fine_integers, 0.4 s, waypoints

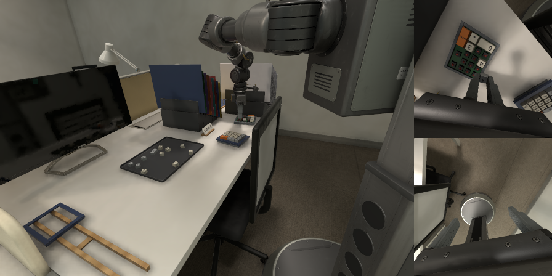R 351 -163 1034, 0 0 -100, 0 -100 0, 110. L 588 258 806, 0 0 -100, -100 9 0, 17. Camera -436 486 1184, 90 -4 -43, -7 -100 -6
35112,-16335,103363,31409,-1,6,11000,58759,25773,80595,21160,-23175,-31,1740

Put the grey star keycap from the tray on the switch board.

35089,-16333,103376,31416,-5,-4,11000,64434,25341,79993,17869,-25876,-33,1449
